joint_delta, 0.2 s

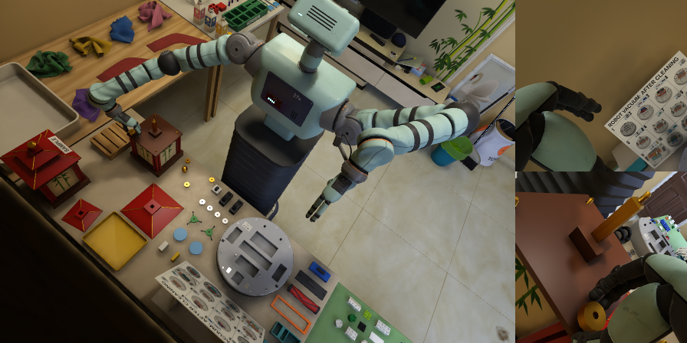R joints 26 53 -19 49 132 -122 -83, 371 -474 194, 0 1 -100, -30 95 1, 33, tips 12 16 105, 20 62 106, 6 62 106. L joints 11 137 10 122 134 -61 58, 365 292 640, 1 0 -100, -100 -1 -1, 81, tips 13 10 103, 18 -89 104, 3 -90 105. Torso joints 440. Base. Camera 816 234 1320, -51 -15 -85, -59 77 22

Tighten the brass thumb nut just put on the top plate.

R500500500499500500500489t500506500i500493500m500494500 L499500500500500500500500 B500500500
